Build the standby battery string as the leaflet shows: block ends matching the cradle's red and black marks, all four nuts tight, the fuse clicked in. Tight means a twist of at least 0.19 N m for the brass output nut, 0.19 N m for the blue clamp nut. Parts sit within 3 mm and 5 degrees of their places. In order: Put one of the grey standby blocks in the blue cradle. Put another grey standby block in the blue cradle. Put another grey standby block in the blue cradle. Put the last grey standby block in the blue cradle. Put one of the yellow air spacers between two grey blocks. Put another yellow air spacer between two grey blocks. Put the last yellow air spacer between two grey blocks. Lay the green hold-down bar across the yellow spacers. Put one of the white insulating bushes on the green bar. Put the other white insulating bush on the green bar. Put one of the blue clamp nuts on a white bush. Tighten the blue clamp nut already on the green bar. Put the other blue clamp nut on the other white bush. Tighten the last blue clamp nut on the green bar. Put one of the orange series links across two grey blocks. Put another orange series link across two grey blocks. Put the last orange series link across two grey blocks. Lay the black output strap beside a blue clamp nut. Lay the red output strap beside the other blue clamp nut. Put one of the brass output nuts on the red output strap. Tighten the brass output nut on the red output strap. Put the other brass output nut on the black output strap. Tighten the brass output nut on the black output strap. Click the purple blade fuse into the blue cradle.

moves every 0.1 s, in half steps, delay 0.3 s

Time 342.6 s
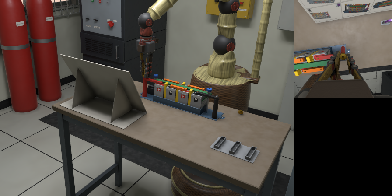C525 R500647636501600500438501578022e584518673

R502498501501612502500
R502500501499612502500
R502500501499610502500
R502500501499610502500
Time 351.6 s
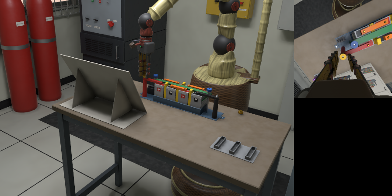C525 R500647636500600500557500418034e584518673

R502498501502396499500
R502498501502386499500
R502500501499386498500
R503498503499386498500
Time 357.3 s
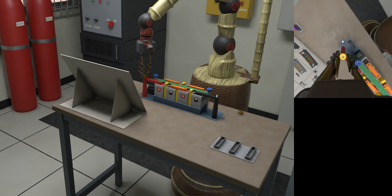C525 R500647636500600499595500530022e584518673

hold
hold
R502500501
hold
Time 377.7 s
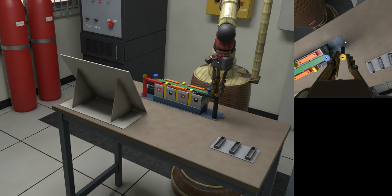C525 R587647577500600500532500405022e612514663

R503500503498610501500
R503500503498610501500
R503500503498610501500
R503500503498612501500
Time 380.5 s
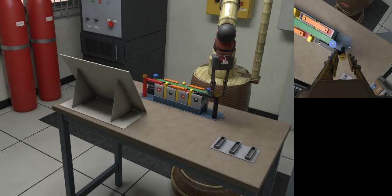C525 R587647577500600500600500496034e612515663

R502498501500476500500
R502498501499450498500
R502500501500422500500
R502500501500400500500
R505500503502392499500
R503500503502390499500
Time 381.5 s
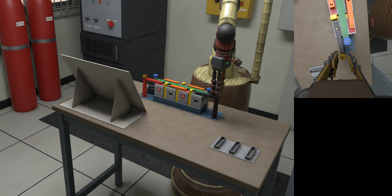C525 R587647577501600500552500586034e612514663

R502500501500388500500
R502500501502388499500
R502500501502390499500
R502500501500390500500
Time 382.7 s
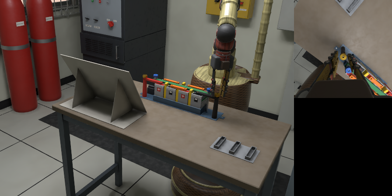C525 R587646577501600500408500462034e612514664

R502500501500390500500
R502500501502390499500
R502500501501390502500
R502500501500390500500
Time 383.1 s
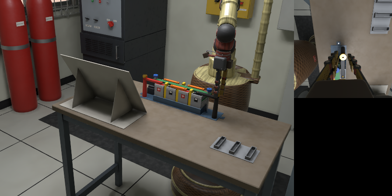C525 R587647577500600500467500406034e612514663

R503498503500390500500
R502498501500392500479
R504500501500412500500
R502500501500442500500
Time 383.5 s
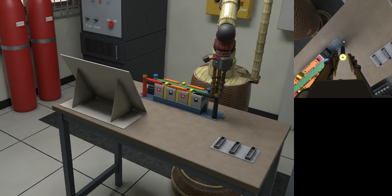C525 R587647577501600500547500412034e612514663

R502500501501490502500
R503500503500536500500
R503500503500574500500
R503500503500600500500
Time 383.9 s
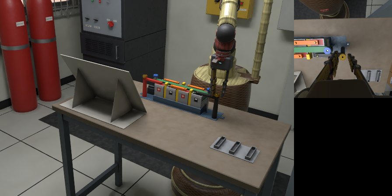C525 R587647577500600500586500450031e612514663

R503500503500610500500
R503500503500612500500
R503500503500612500500
R503500503498610501500
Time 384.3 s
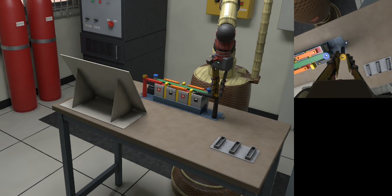C525 R587647577501600500543500410022e612514663

R503500503498610501500
R503500503500610500500
R503500503500612500500
R505500503498612501500
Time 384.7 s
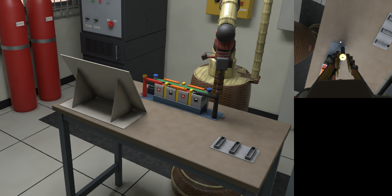C525 R587647577500600500462500407022e612514663

R505500503498610501500
R505500503498610501500
R505500503500612500500
R505500503500612500500
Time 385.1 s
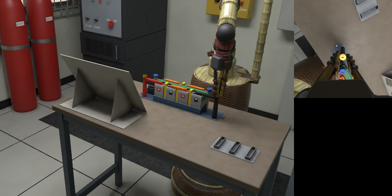C525 R586647577500600500406500466022e612514663

R505500503498610501500
R505500503498610501500
R505500503498612501500
R504500501500612500500
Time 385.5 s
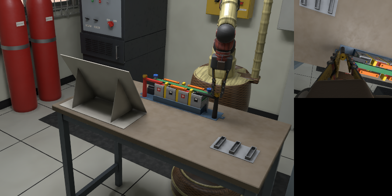C525 R586647577500600500412500547022e612514663

R504500501499610498500
R504500501498610499500
R504500501498610501500
R504500501498612501500
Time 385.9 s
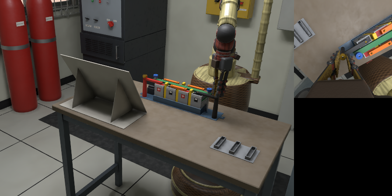C525 R586647577500600500475500597022e612514663

R504500501498612501500
R504500501498610501500
R504500501498610501500
R504500501498606501512
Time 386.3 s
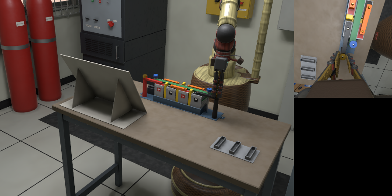C525 R587647577500600501556499583022e612515663

R502500501499588502500
R502500501499564502500
R502500501498534501500
hold
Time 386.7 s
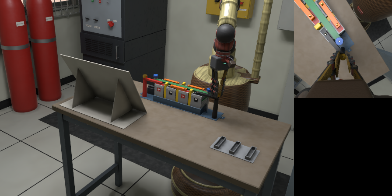C525 R587647577501600501598499518022e612515663

hold
hold
hold
hold
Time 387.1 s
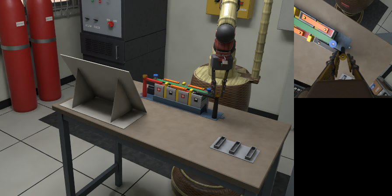C525 R587647577501600500600499496033e612515663

R502500501501476502500
R502500501501450502500
R502500501501422502500
R502498501501402502500
R502498501500392500500
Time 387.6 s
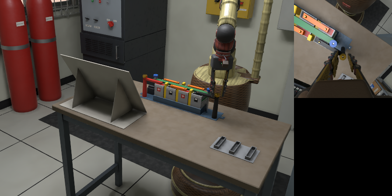C525 R587647577500600500600500509034e612515663

R503500503502390499500
R503500503502390501500
R502500501502390501500
R502500501502390499500
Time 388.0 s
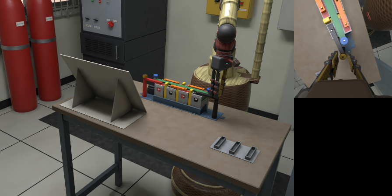C525 R587647577500600500568500574034e612514663

R502500501502390499500
R502498501502390499500
R502498501502390499500
R502500501500390500500
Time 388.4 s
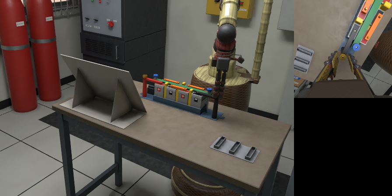C525 R587647577500600500491500600034e612514663

R502500501500390500500
R502500501502390501500
R502500501502390501500
R502500501502390499500
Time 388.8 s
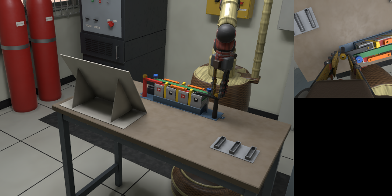C525 R587647577500600500420500561034e612514663

R502500501500392500500
R502500501500392500500
R503500503502390501500
R502500501502390501500
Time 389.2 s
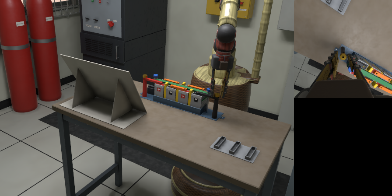C525 R587647577500600500402500482034e612514663

R504500501500390500500
R502498501500390500500
R503498503502390501500
R502500501502390501500
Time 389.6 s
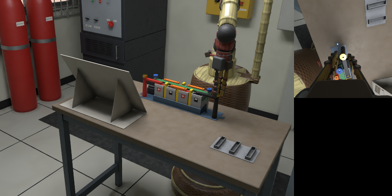C525 R587647577500600500447500415034e612514663

R502500501502390499500
R502500501502390499500
R502500501500394500479
R504500501500412500500
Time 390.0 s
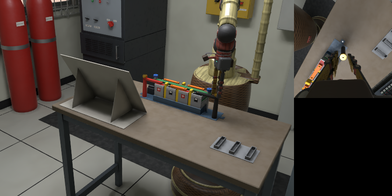C525 R587647577499600500527501404034e612514663

R503500503500442500500
R502500501500490500500
R502500501500536500500
R502500501500574500500
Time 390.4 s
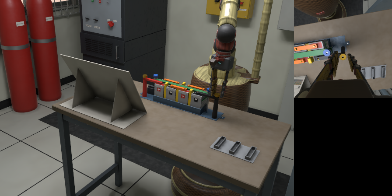C525 R587647577499600500583500444034e612514663

R502500501498600501500
R502500501498610501500
R503500503498610501500
R503500503498610501500
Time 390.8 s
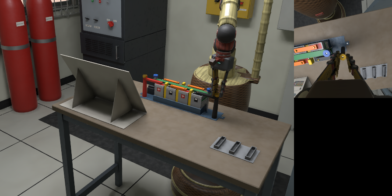C525 R587647577500600500559500419023e612514663

R503500503498610501500
R503500503498612501500
R503500503498612501500
R503500503498610499500
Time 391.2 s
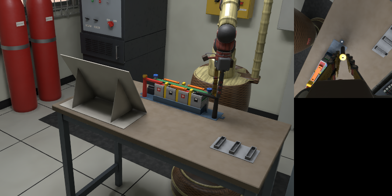C525 R587647577499600500480500402022e612514663

R503500503496610501500
R505500503498610501500
R505500503498610501500
R505500503498612501500
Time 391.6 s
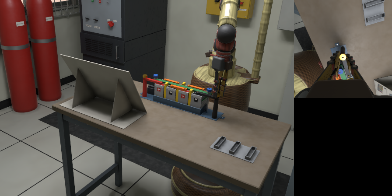C525 R586647577500600500414500449022e612514663

R505500503498612501500
R505500503498610501500
R505500503498610501500
R505500503498610501500
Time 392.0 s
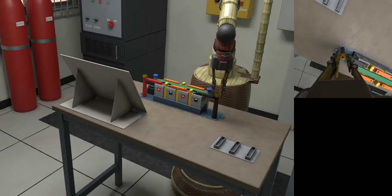C525 R586647577500600500405499530022e612514663

R504500501498610501500
R504500501498612501500
R504500501496612501500
R504500501496610501500
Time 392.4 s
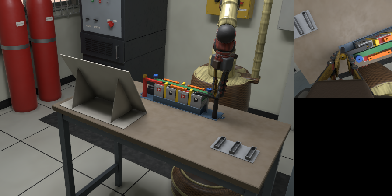C525 R586647577499600501457499590022e612514663

R504500501496610501500
R504500501496610499500
R504500501496610501500
R504500501496610501500
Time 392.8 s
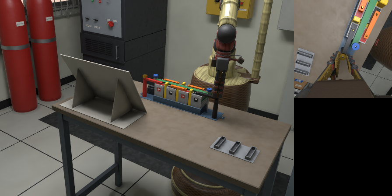C525 R587647577499600501539499592022e612515663

R502500501496608501512
R502500501498588501500
R502500501499562502500
R502500501499534502500
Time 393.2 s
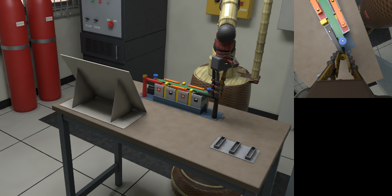C525 R587647577500600500594500534022e612515663

hold
hold
hold
hold
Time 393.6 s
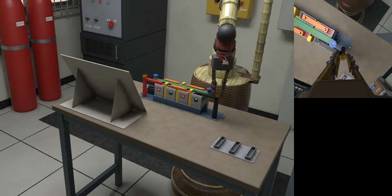C525 R587647577499600500600501494031e612515663

hold
R502500501500476500500
R502500501501446498500
R502498501501418498500
R502498501500396500500
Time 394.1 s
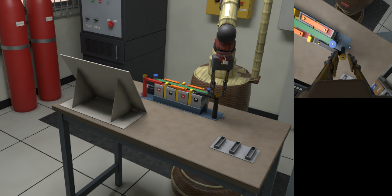C525 R587647577499600500600501497034e612515663

R502500501500384500500
R502500501500382500500
R502498501500384500500
R502498501501384502500
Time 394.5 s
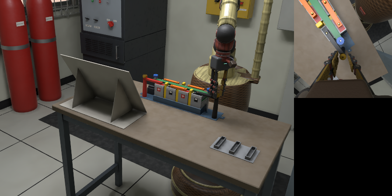C525 R587647577500600500580500560034e612515663

R502500501502382501500
R503500503502382499500
R502500501500384500500
R502500501500384500500
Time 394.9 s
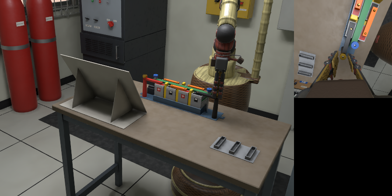C525 R587647577500600500505500600034e612515663

R502500501502382499500
R502500501502382499500
R502500501500384500500
R502500501500384500500
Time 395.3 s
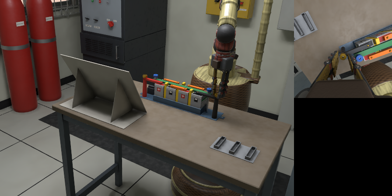C525 R587647577500600500426500567034e612515663

R502498501500382500500
R502498501500382500500
R502500501501384502500
R502500501501384502500
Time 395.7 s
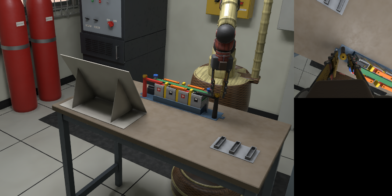C525 R587647577501600500401501485034e612515663

R503500503500382500500
R503500503500386500466
R502500501500408500500
R502500501500434500500
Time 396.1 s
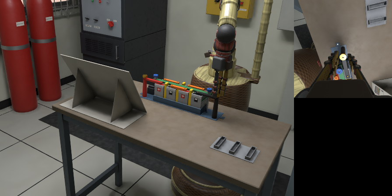C525 R587647577500600500449500414034e612514663

R502500501500464500500
hold
hold
hold
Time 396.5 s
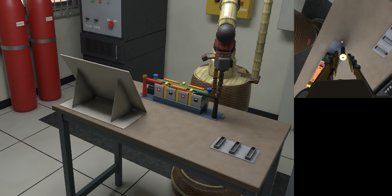C525 R587647577500600500508500400027e612514663

hold
R503498503501522502500
R504498505501546502500
R504498505500572500500
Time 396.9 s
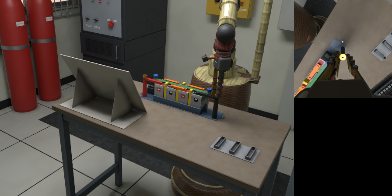C525 R587647577500600500510500401022e612514663

R504498505500592500500
R504500505500600500500
R504500505500602500500
R504500505498602501500
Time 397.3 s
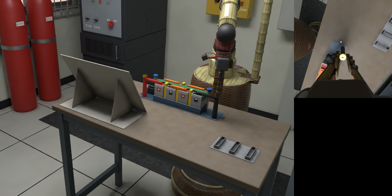C525 R587647577500600500470500405022e612514663

R504500505498602501500
R505500505498604501500
R505500505500604500500
R505500505500602500500
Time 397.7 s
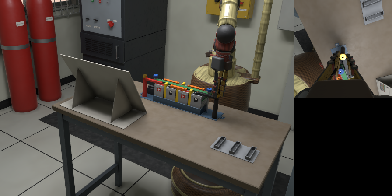C525 R586647577500600500413500451022e612514663

R505500505500602500500
R505500505500602500500
R505500505500602500500
R505500503498604501500
